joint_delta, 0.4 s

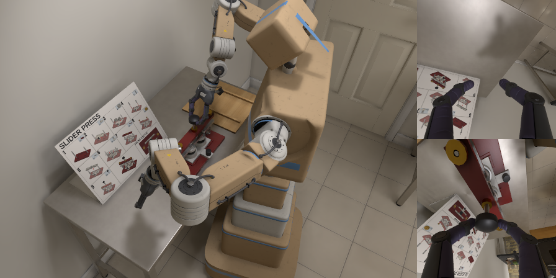R joints 114 3 -100 119 -61 -7 67, 333 16 203, 28 32 -91, -76 65 0, 37, tips 0 -27 146, 0 27 146. L joints 121 63 -124 125 -67 -16 66, 407 391 165, 42 6 -91, -14 99 0, 46, tips 0 32 146, 0 -31 147. Torso joints 574. Base. Camera 3 922 1200, 19 -62 -76, -96 -29 0

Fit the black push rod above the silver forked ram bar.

R523510521509489529510524t500485500i500515500 L500500500501500500500501t500500500i500500500 B500500500
